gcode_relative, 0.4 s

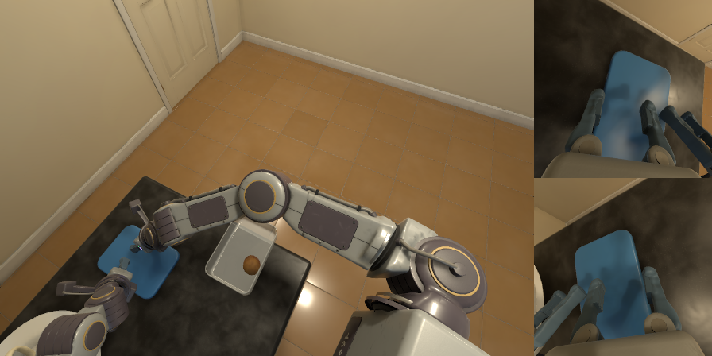R 575 0 964, 58 26 -77, 14 -96 -23, 52. L 560 102 964, 63 -9 -77, 14 -96 22, 49. Base. Camera 199 -54 1613, 29 -40 -87, -81 -58 0

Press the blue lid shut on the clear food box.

T1 G91 G1 X0.5 Y0.4 Z-6.4
T2 G91 G1 X0.7 Y0.5 Z-6.2
